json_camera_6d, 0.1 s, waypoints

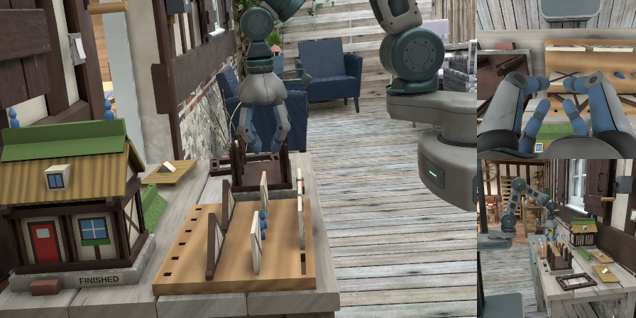R 62 -35 1249, 9 96 26, -76 23 -60, 38, tips 0 -29 157, 28 0 158, 0 28 157, -29 0 157. Base. Camera 460, -10 -96 -25
{"arm": {"position": [0.062, -0.035, 1.249], "rotation": [0.641, 0.141, -0.754, -0.762, 0.232, -0.605], "gripper": 0.038, "thumb": [0.000, -0.029, 0.157], "index": [0.028, 0.000, 0.158], "middle": [0.000, 0.028, 0.157], "ring": [-0.029, 0.000, 0.157]}, "base": [0.000, 0.000, 0.000]}

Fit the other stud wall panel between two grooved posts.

{"arm": {"position": [0.075, -0.025, 1.222], "rotation": [0.648, 0.128, -0.751, -0.755, 0.235, -0.612], "gripper": 0.038, "thumb": [0.000, -0.029, 0.157], "index": [0.028, 0.000, 0.158], "middle": [0.000, 0.028, 0.157], "ring": [-0.029, 0.000, 0.157]}, "base": [0.000, 0.000, 0.000]}
